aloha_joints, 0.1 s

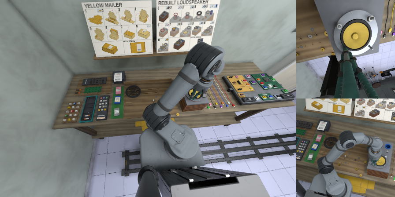R joints -42 100 32 100 -16 56 -102, 375 -212 973, -1 0 -100, 50 -87 -1, 12. Torso joints 795. Base. Camera 8 162 1614, 52 -5 -85, -10 -100 0
[-0.738, 1.745, 0.551, 1.753, -0.273, 0.985, -1.785, 0.10, 0.795, 0.000, 0.000, 0.000]

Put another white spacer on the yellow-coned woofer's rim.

[-0.738, 1.745, 0.551, 1.754, -0.273, 0.985, -1.785, 0.18, 0.795, 0.000, 0.000, 0.000]
